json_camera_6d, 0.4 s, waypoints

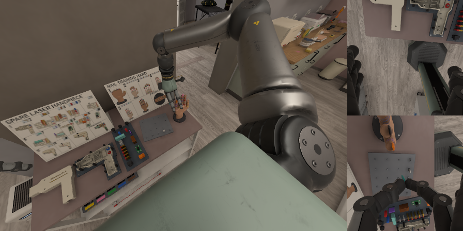R -20 -88 689, 7 70 71, 49 60 -63, 0, tips 0 -8 144, 23 89 140, 0 7 146, -23 86 142. L -491 182 306, 0 60 80, 82 -46 34, 126, tips 0 76 145, 23 -74 147, 0 -74 147, -23 -74 147. Base. Head -35 53. Camera 745, 0 -60 -80
{"right": {"position": [-0.020, -0.088, 0.689], "rotation": [0.869, -0.392, 0.304, 0.491, 0.598, -0.633], "gripper": 0.000, "thumb": [0.000, -0.008, 0.144], "index": [0.023, 0.089, 0.140], "middle": [0.000, 0.007, 0.146], "ring": [-0.023, 0.086, 0.142]}, "left": {"position": [-0.491, 0.182, 0.306], "rotation": [-0.572, -0.657, 0.492, 0.820, -0.458, 0.343], "gripper": 0.126, "thumb": [0.000, 0.076, 0.145], "index": [0.023, -0.074, 0.147], "middle": [0.000, -0.074, 0.147], "ring": [-0.023, -0.074, 0.147]}, "base": [0.000, 0.000, 0.000], "head": [-0.609, 0.926]}

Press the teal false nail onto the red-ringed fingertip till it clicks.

{"right": {"position": [0.043, -0.162, 0.671], "rotation": [0.841, -0.430, 0.328, 0.536, 0.574, -0.619], "gripper": 0.000, "thumb": [0.000, 0.004, 0.139], "index": [0.023, 0.089, 0.140], "middle": [0.000, -0.011, 0.136], "ring": [-0.023, 0.089, 0.140]}, "left": {"position": [-0.491, 0.182, 0.306], "rotation": [-0.572, -0.658, 0.491, 0.820, -0.457, 0.343], "gripper": 0.126, "thumb": [0.000, 0.076, 0.145], "index": [0.023, -0.074, 0.147], "middle": [0.000, -0.074, 0.147], "ring": [-0.023, -0.074, 0.147]}, "base": [0.000, 0.000, 0.000], "head": [-0.608, 0.926]}
